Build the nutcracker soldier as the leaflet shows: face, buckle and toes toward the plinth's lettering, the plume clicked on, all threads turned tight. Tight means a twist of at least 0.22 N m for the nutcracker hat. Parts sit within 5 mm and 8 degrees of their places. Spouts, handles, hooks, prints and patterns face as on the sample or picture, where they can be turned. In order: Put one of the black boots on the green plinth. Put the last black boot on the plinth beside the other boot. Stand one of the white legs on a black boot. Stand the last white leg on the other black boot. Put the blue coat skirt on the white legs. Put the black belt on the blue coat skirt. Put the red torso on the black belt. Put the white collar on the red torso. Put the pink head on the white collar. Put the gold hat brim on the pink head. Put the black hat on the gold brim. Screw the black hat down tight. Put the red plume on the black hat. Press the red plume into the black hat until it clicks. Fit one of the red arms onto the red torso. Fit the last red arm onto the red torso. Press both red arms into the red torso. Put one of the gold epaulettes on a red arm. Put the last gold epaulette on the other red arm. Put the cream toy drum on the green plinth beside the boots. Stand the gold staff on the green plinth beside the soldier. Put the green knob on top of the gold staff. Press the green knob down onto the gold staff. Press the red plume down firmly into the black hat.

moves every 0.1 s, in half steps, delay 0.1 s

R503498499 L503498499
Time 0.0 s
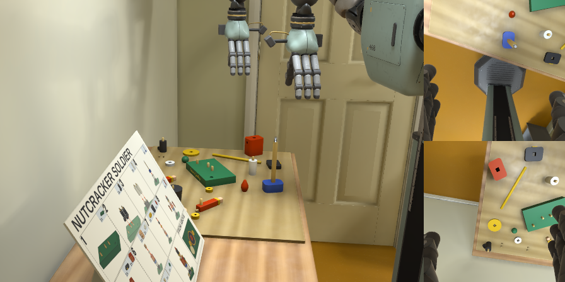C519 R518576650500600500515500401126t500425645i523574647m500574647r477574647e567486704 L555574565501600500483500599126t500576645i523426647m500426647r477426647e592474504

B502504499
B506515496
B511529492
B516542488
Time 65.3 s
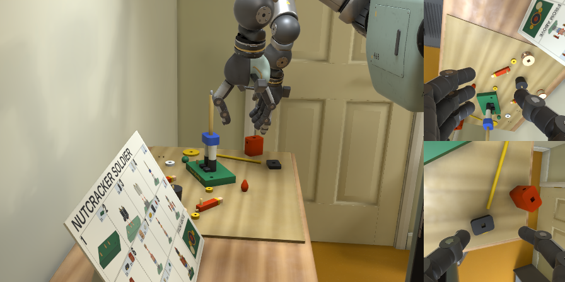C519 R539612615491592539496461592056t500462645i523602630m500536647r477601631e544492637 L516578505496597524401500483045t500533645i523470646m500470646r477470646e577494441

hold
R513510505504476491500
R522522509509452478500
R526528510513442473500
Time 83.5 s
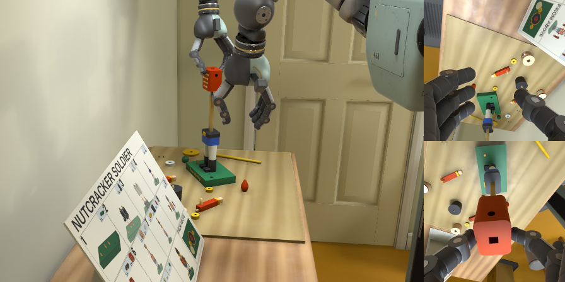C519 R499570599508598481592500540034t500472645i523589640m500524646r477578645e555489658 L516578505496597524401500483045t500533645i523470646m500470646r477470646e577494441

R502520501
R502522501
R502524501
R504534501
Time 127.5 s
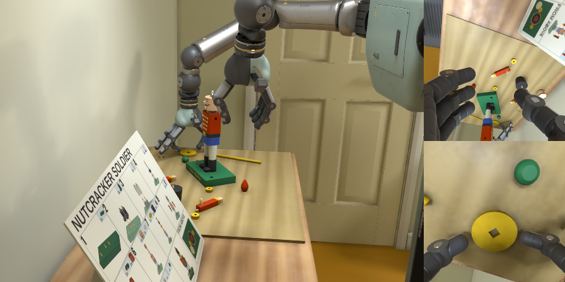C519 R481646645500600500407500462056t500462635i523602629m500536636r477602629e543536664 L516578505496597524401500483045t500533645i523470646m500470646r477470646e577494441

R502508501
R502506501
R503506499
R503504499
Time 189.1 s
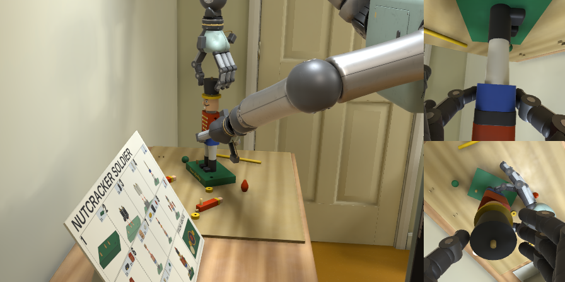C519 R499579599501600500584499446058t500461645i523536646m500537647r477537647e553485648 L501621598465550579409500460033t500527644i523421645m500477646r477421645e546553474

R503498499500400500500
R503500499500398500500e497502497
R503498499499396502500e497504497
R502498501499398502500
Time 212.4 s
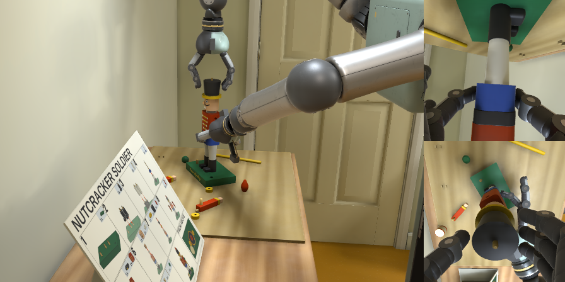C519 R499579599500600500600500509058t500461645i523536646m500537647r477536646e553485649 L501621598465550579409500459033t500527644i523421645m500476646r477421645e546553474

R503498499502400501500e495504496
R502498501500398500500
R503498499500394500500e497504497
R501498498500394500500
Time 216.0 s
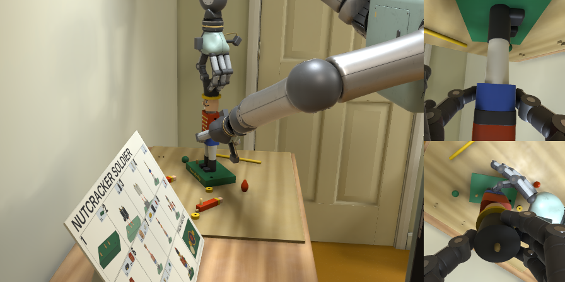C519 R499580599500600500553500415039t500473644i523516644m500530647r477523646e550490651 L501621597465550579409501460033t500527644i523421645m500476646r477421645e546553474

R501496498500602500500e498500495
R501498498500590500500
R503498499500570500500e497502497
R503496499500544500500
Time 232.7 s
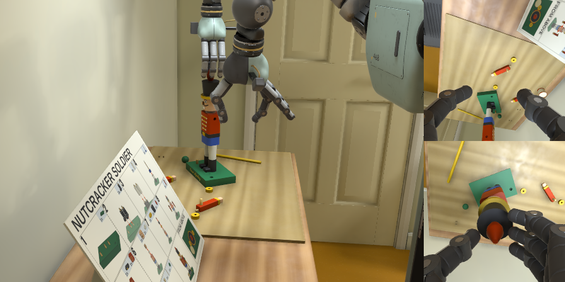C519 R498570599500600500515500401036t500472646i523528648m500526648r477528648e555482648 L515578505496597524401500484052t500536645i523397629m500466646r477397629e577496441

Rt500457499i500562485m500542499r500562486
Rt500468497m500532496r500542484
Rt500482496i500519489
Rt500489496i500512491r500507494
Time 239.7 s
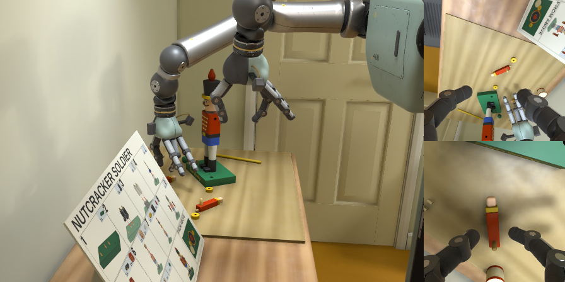C519 R467636584501600500567500426033t500474645i523603629m500524647r477603629e531534614 L515578505496597524401500484052t500536645i523397629m500466646r477397629e577496441

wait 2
R503508503500502500500
R501520503
R501534503502502501500
R501542503t500501500m500498500
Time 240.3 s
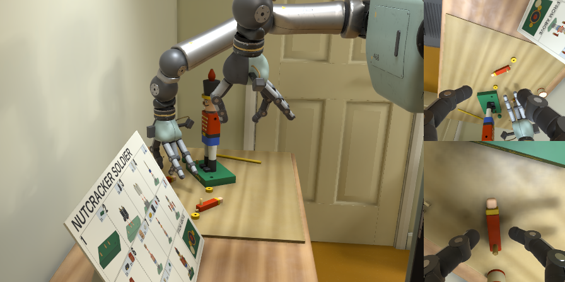C519 R467639584501600500567500425033t500474645i523603629m500524647r477603629e531536613 L515578505496597524401500484052t500536645i523397629m500466646r477397629e577496441

R504538501m500499500
R504526501t500503499i500499501m500494498r500499501
R504512501t500501500i500499500m500498500r500499500
R505504504t500504500m500496500
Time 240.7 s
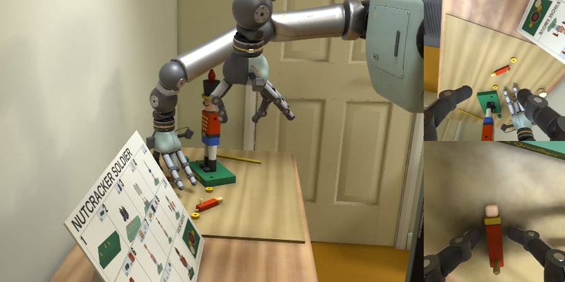C519 R467647584501600501566500425029t500475644i523602629m500522646r477602629e531542609 L515578505496597524401500484052t500536645i523397629m500466646r477397629e577496441

R505500504i500501499m500497501r500501499
Rt500504500m500496500
Rt500504500m500495500
Rt500504500m500495500
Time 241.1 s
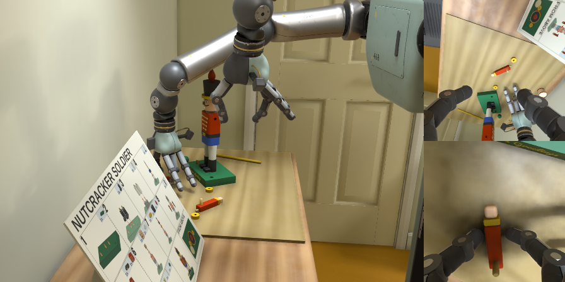C519 R467647584500600501566500425023t500479644i523601631m500519647r477601631e531543609 L515578505496597524401500484052t500536645i523397629m500466646r477397629e577496441

Rt500504500i500502498m500495500r500502498
Rt500504501m500495500
Rt500504501m500494500
Rt500504500
R503500503t500502499m500495498 Lt500498500m500501500
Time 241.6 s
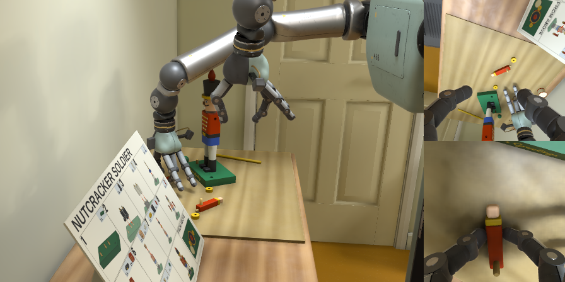C519 R467647584501600501566500425016t500483645i523600631m500516647r477600631e531543609 L515578505496597524401500484052t500536645i523397629m500466646r477397629e577496441

R503494503t500507497i500499500m500487495r500499500 Lt500495500m500504500
R503484503t500511495i500496503m500481491r500496503
R503460503500496500500t500512494i500494505m500481491r500494505e500488504 Lt500495500m500504500
R506440502498492499500t500513495i500495504m500481492r500495504 Lt500495500m500504500
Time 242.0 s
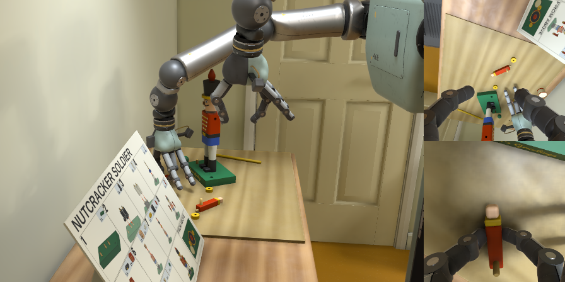C519 R467645584501600501566501425013t500484645i523595635m500514646r477595635e531541610 L515578505496597524401500484046t500533645i523397629m500469646r477397629e576496441

R506418502500488500500i500496503m500481492r500496503 Lm500504500
R506404502500484500500 Lt500493499i500502502m500510498r500502501
R506400502500480500500i500497502r500497502 Lt500499500i500501500m500500501r500500499
R506396502500478500500 Lt500498500m500502500r500499500
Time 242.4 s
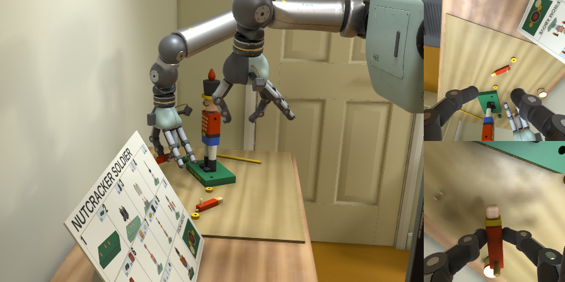C519 R467627584500600501574500433013t500484644i523591639m500514646r477591639e531531615 L515578505496597524401500484034t500528645i523398629m500476645r477399630e577496441

R506396500500476500500e510430497 Lt500501500i500499499m500498501
R514400497501476498500e513432494
R528408490501478498500i500498501r500498501e514438502 Li500499500
R543420483498478499500e514444514 Lt500502500m500497500
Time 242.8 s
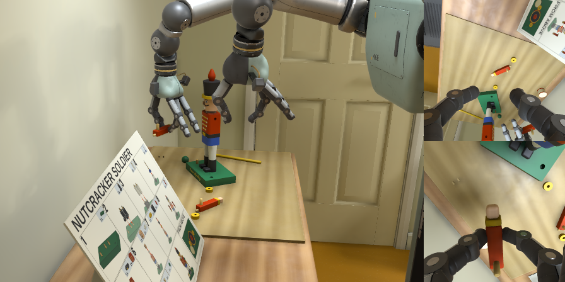C519 R468605583500600501585500447013t500484644i523589640m500514646r477589640e533515618 L515578505496597524401500484035t500528645i523397629m500475646r477397629e577496441

R562444473498476499500 L505502509502500501500t500505500m500494500
R578466467500478500500i500497502r500497501 L508504518506502500500t500500501m500499500
R587486462498478499500 L512510535513504499500t500499500m500502500
R590498459496478499500r500496502 L514518551522504500500m500503500
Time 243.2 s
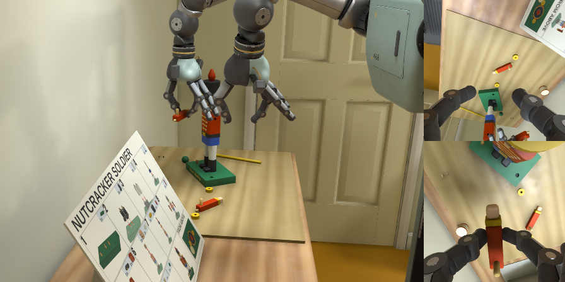C519 R482594577500600500592501462013t500484644i523586642m500514646r477585642e536504624 L516579508496596528401501485041t500530645i523397629m500471646r477397629e577497441

R597506462487476501500i500499500r500495503 L520528568528504500500
R599508469475476503500e513510585 L524532581534506501500t500499500
R596510491462476502500e525524620 L526534590536506502500
R596512513454478503500i500498501r500499500 L528534596538506502500
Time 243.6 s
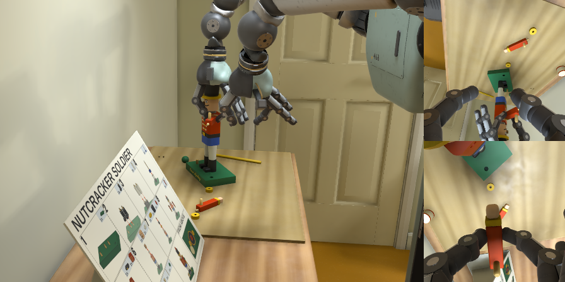C519 R503596568499599488598499479013t500484644i523584642m500514646r477581644e539503637 L520585523498588548401503489037t500528645i523398629m500474646r477397629e575505437

R587512541448480505500i500496502 L528536596539506500500e483562493
R578512564448482507500 L526536595539506500500e482560497
R566512578449486508500r500498501 L527538593540506503500e480568503
R557512583452490507500 L526538590540506503500
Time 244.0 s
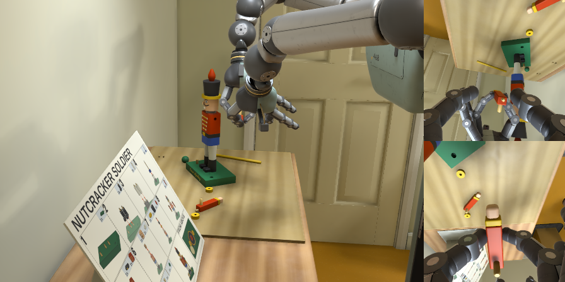C519 R520598578498588453600499494012t500484644i523581644m500514646r477580644e552515672 L525592544499572570400505494037t500528645i523398629m500474646r477397629e572518435

R551514587452494502500i500498501 L527538588540506503500
R548518589450498501500 L527538588539504505500
R545530585450500501500 L526538590539504505500
R541542575452500500500 L527536588537504504500e472588538
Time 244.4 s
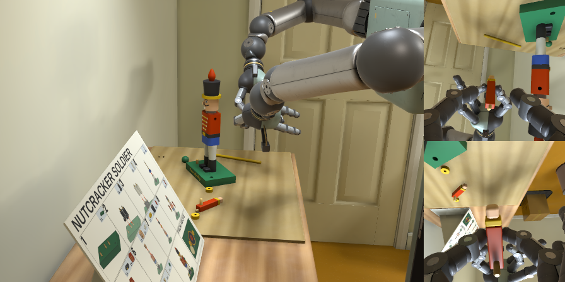C519 R531601596498566425600500498012t500484644i523580645m500514646r477578645e584532698 L531600564501549587400503499036t500528645i523398629m500474646r477397629e567535438

R529556557454500501500 L527538584535502503500e473586545
R517562537462500502500 L521534575533502503500e479584547
R511558520474500500500 L517530561527502502500e485572542
R506548507483500500500 L515522547523500503500
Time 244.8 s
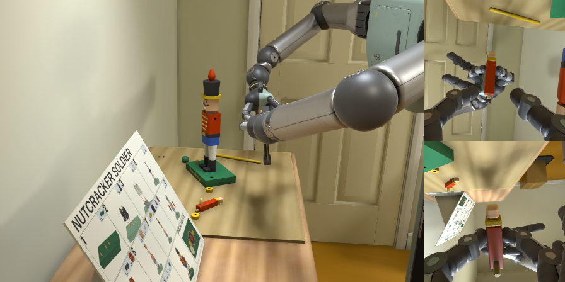C519 R537613607498540408600500498012t500484644i523579645m500514646r477578645e599539703 L535607582502526596400501502036t500528645i523398629m500474646r477397629e561553447

R504530500491500501500 L512512529514500503500
R503516497 L509504515508500501500
R503506497 L505500504
L504500501
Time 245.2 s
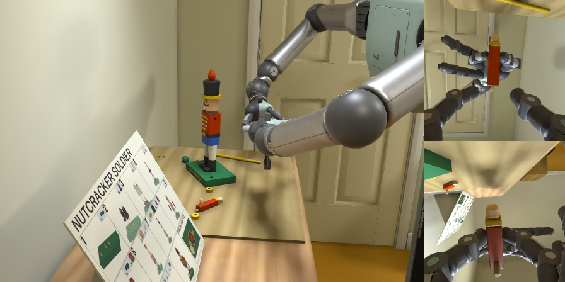C519 R537619607498534406600500498012t500484644i523579645m500514646r477578645e595541702 L537609588502517599400500502036t500528645i523398629m500474646r477397629e560562452

hold
hold
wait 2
R501498496 L504498495
R500498494 L503498493
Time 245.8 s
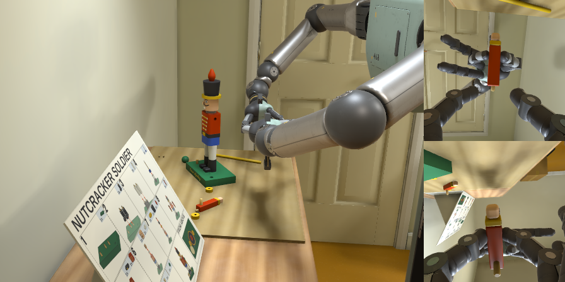C519 R537619607498534406600500498012t500484644i523579645m500514646r477578645e595541702 L537609588502517598400500502036t500528645i523398629m500474646r477397629e560562452

hold
hold
hold
L503500510500502500500
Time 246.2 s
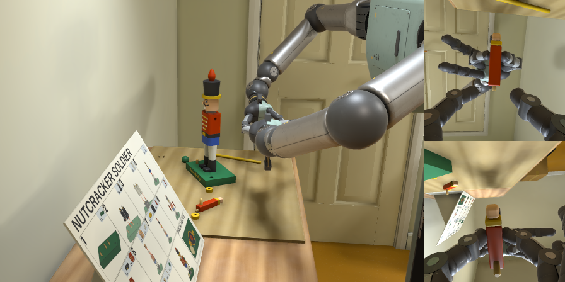C519 R537619607498534406600500498012t500484644i523579645m500514646r477578645e594541701 L537609588502517598400500502036t500528645i523398629m500474646r477397629e560562452

L503502520500504500500t500498500m500501500
L503504531500504500500t500495500m500504500
L502506538500504500500t500493498i500501501m500510497r500502502
L505506536t500499500i500500499m500501500r500500501
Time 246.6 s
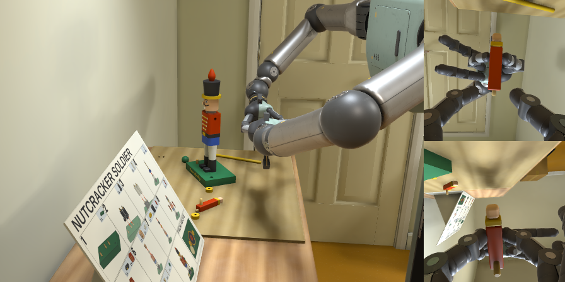C519 R537619607498534406600500498012t500484644i523579645m500514646r477578645e594541701 L537610592504517598400500504034t500527645i523398629m500475646r477397629e558563456

L504504527t500498500m500501500
L504500517t500497501i500499499m500501502
L501500507
Lt500496500m500504500r500499499
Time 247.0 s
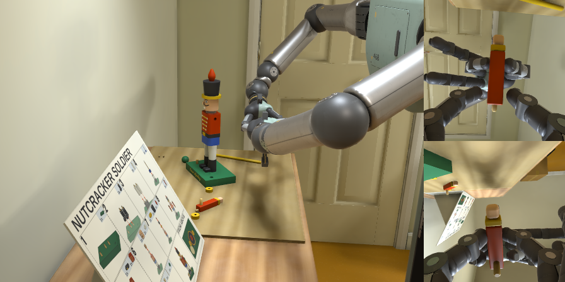C519 R537619607498534406600500498012t500484644i523579645m500514646r477578645e594541701 L537611599505517598400500505027t500523645i523401632m500478646r477398630e556566461

Lt500495500m500505500
L503498499t500495500m500505500
Lt500495500m500505500
Lt500495500m500505500
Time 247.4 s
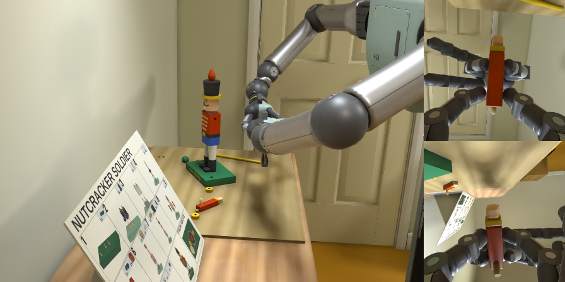C519 R537619607498534406600500498012t500484644i523579645m500514646r477578645e594541701 L537612599505517598400500505018t500518645i523399631m500483647r477399631e556566462

Lt500494498i500499499m500511496r500499499
Lt500483492i500502501m500527486r500502501
Lt500474485i500505504m500539474r500505504
Lt500472484i500507505m500540473r500507505
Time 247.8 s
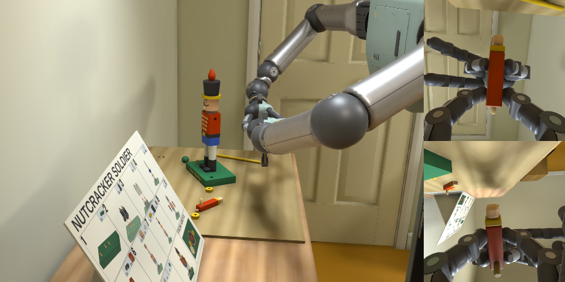C519 R537619607498534406600500498012t500484644i523579645m500514646r477578645e594541701 L537612599505517598400500505012t500516645i523401633m500486646r477401633e556566462

Lt500472484i500505504m500541473r500505504
Lt500473485i500503502r500503502
Li500501501r500501501
Rt500509496m500485494 Li500501501r500501501
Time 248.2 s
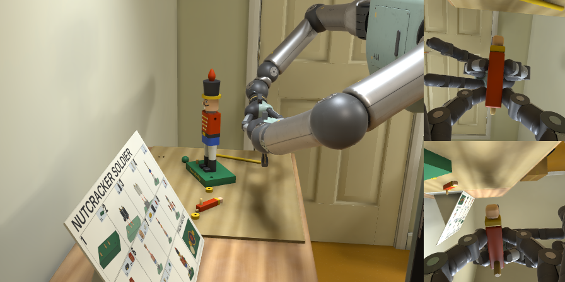C519 R537619607498534406600500498013t500484644i523579645m500514646r477578645e594541701 L537612599505517598400500505011t500515644i523409639m500486646r477409639e556566462

Rt500503499m500495498 Li500502501r500502501
Rt500499500m500501500
hold
Rt500499500
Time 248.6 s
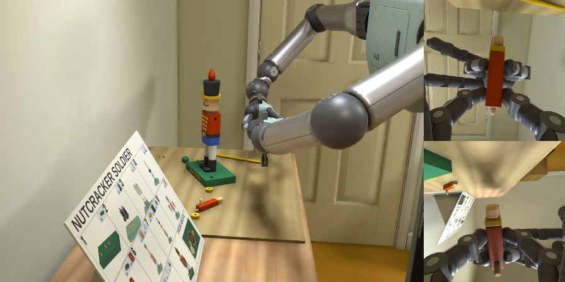C519 R537619607498534406600500498015t500483645i523579645m500516647r477578645e594541701 L537612599505517598400500505011t500515644i523414642m500486646r477414642e556566462

Rt500499500m500500499
Rt500497500m500502500
Rt500492500i500508496m500507500r500508496
Rt500492500i500514492m500508500r500514492
Rt500494500i500517489m500506500r500514492
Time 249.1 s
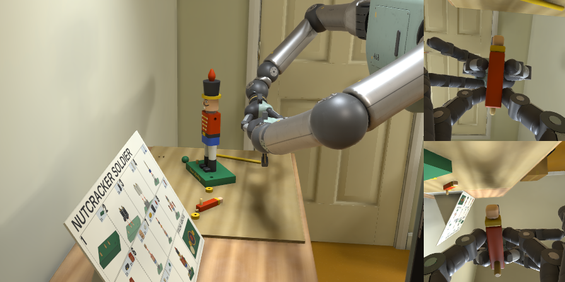C519 R537619607498534406600500498021t500480645i523580644m500518647r477579645e594541701 L537611599505517598400500505011t500515644i523416643m500486646r477417643e556566462

Ri500515489r500513491
Rr500512491
Ri500507494r500510492
Rr500507494
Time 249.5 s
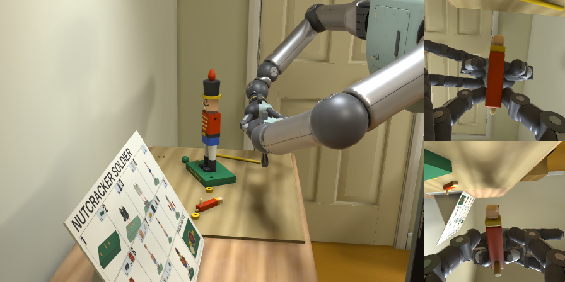C519 R537619607498534406600500498032t500475645i523598633m500524647r477595635e594541701 L537611599505517598400500505011t500515644i523417643m500486646r477417643e556566462

Ri500503498r500504497
hold
R503498499
R502494505
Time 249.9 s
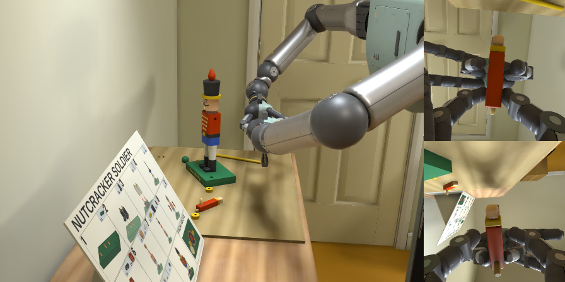C519 R537619607498534406600500498032t500474645i523603629m500524647r477603629e594541701 L537612599505517598400500505011t500515644i523417643m500486646r477417643e556566462

R499492513 L501498498
R490486524500496500500 L494496493496496499500
R479478535502492501500t500502500m500498500 L483492489492492499500
R462472536502488501500t500505500m500495500 L467486480486486498500
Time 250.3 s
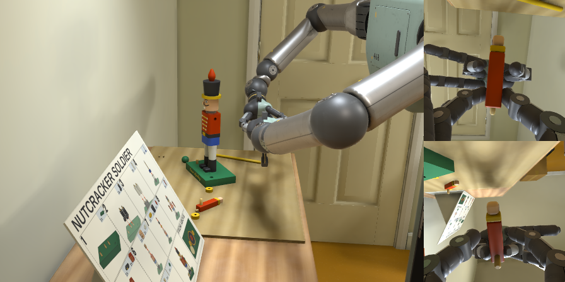C519 R536618610499534406600500499032t500474645i523603629m500524647r477603629e595540702 L537611599504518598400501504011t500515644i523417643m500486646r477417643e556565461

R442468531502482501500 L451482472480480496500e492454484
R425466519502478501500t500505500m500495500 L437480464476474495500e492446484
R410466509500474500500t500505500m500495500 L428478460474468496500e493446486
R407468501498474499500t500505500m500495500 L428478460475466497500e493450491
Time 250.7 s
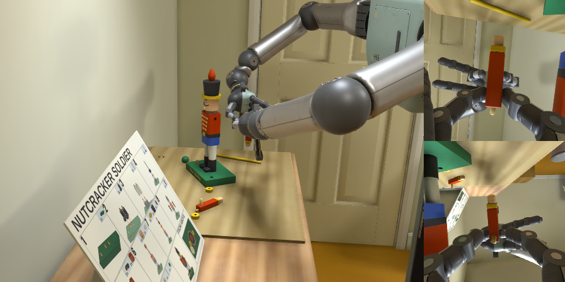C519 R524612617510535407599500511023t500479645i523602629m500520647r477603629e585539698 L526609593491532594401503490011t500515644i523417643m500486646r477417643e555557458

R408468499498474499500t500505500m500495500 L433476464477468497500
R416470499498476499500t500505500m500495500 L448480473483474500500
R424472497498480499500t500505500m500495500 L463486479488480502500
R439480497496484499500t500505500m500495500 L479492487493486501500
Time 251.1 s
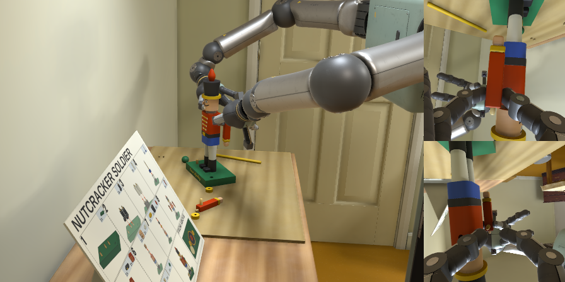C519 R501604618530533411595499532011t500484645i523602629m500513647r477603629e555535679 L510605585470548582406501465011t500515644i523417643m500486646r477417643e553546456

R451482498496488500500t500505500m500495500 L489492491496492500500
R470488499497492501500t500505500m500495500
R487492499500496500500t500505500m500495500
R496496499500498500500t500505500m500495500
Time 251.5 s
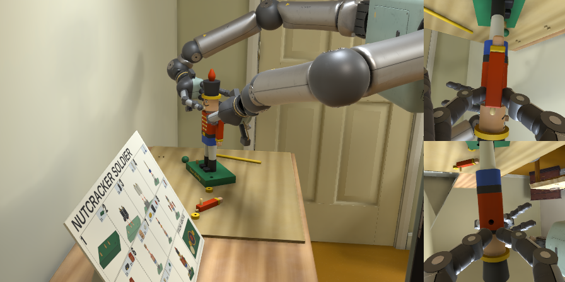C519 R492602617537531413592500539002t500489645i523602629m500509647r477603629e547536669 L507604583465550579408500460011t500515644i523417643m500486646r477417643e553545456

Rt500501500m500497499
Rt500506498i500499501m500490496r500498501
Rt500506497i500494505m500490495r500493506
Rt500504498i500493506m500494497
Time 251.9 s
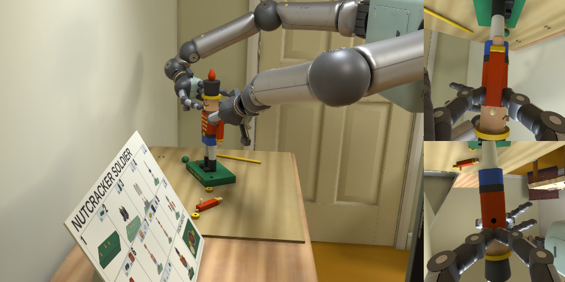C519 R491601617538531413592500540000t500492645i523602630m500505647r477601630e546537668 L507604583466550579408499460011t500515644i523417643m500486646r477417643e553545456

Rr500494505 L502500501501498498500
Ri500496503m500494498 L502502501501496496500
Rt500503499i500499501m500495498r500499501 L502502501501494496500
Rr500499501 L502502501501494496500
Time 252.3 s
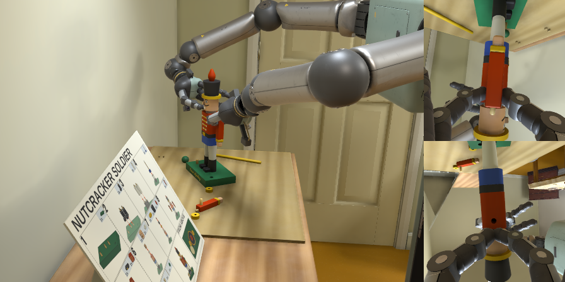C519 R491601617538531413592500540000t500492645i523595636m500506647r477595636e546537668 L507604584465550579409501459011t500515644i523417643m500486646r477417643e553546457

R504498495i500499500
R505498493i500500499r500500499 L500498500
R510502487i500500499 L499498502
R513506477i500497502 L500498504
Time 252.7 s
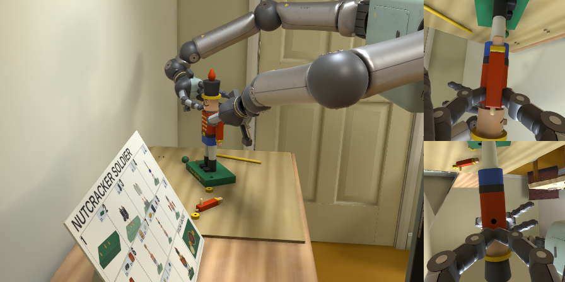C519 R492602616538531413592500540000t500492645i523595635m500506647r477593637e547537668 L506605585464550578410503457011t500515644i523417643m500486646r477417643e552546458

R518508473t500502499 L500498506
R518508471 L497498507
R515504474 L497498507
R512500481t500502498m500496498 L496498509
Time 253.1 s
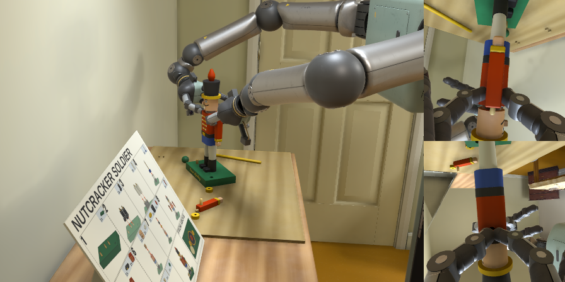C519 R495604611538531413592500540000t500491645i523591638m500506647r477591639e548537670 L506605586464550578410503457011t500515644i523417643m500486646r477417643e552546459

R507500488 L496498509
R508500486t500512494m500481489r500505496 L496498511
R508500486t500522487i500498501m500467477r500504497 L497498512
R509500484t500527483i500494503m500461469r500502499 L496498511
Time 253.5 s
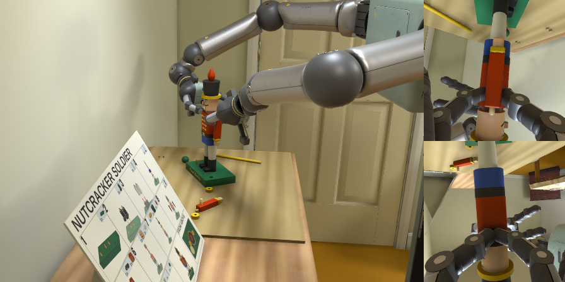C519 R495604610537531413592500539000t500493643i523591638m500505646r477591638e548537671 L505605587464551578410503457011t500514643i523417643m500486646r477417643e551547460

Rt500526484i500493504m500461470r500499500 L496498511
R510500487t500525485i500493504r500499501 L496498511
Ri500494503m500460470r500498501
Ri500494503r500495503
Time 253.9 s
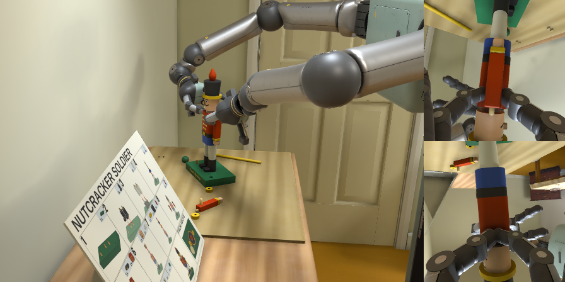C519 R495604610537531413592500539000t500495642i523583642m500505646r477591639e548537671 L505605588464551578410503457011t500514643i523417643m500486646r477417643e550547461

Rr500496503
Ri500497502r500495503
Ri500498501 L497498507
R508500490r500500499 L498498506
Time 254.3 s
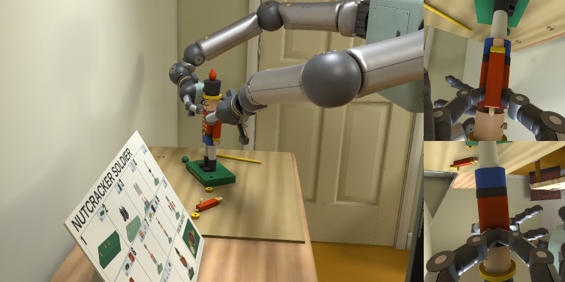C519 R495604610537531413592500539000t500495642i523579644m500505646r477586642e548537671 L505605588464551578410503457011t500514643i523417643m500486646r477417643e550547461

R506498491r500499500 L499498504
R504498495r500498501 L502500501
R503498497r500495503 L503500499
R503498497 Le498498506
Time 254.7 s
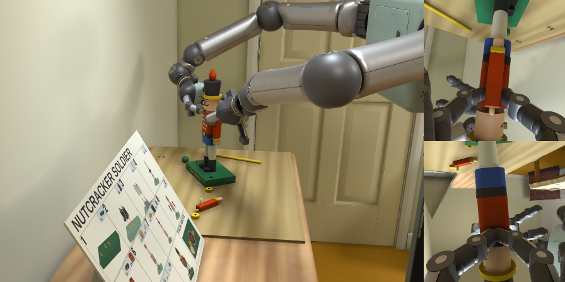C519 R495604610538531413592500540000t500495642i523578645m500505646r477584643e548537670 L505605588464550579410503457011t500514643i523417643m500486646r477417643e551547461

Rr500497501
Rr500499500
R503498497t500525485
Rr500498501
R503498499
R501498503t500523485m500461470r500498501 Lt500480491i500496497m500533482r500496497
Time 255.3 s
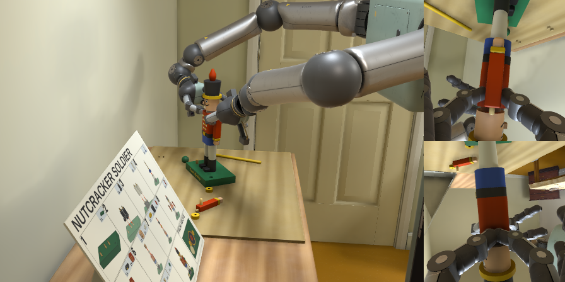C519 R495604610538531413592500540000t500495643i523578645m500505646r477579645e548537670 L505605588464550579410503457011t500514643i523417643m500486646r477417643e551547461

R503496510504502500500t500515490i500506497m500472480r500505497 Lt500493497i500498499m500513495r500498499
R506492517509506499500t500503498i500517491m500489494r500514492 Lt500501500i500499500m500500501r500499500
R516488526518510499500t500490501i500518489m500508500r500522485 L503500499m500499500
R525482534527516498500t500485502i500516489m500514502 L503500497t500499500m500501500
